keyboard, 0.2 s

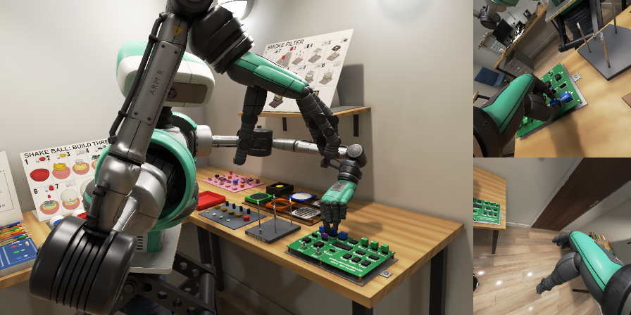R 54 102 471, 0 100 -1, 100 0 6, 96, tips 15 -12 123, 21 106 124, 4 106 125, -13 107 122, -28 104 102. L 238 438 956, -4 100 -9, 77 8 63, 4, tips 15 -34 125, 15 -61 125, 7 -45 66, -10 -41 59, -21 -41 54. Base. Camera 486, -2 21 98, 100 9 0

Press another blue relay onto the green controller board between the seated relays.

L> f2 s1 x4
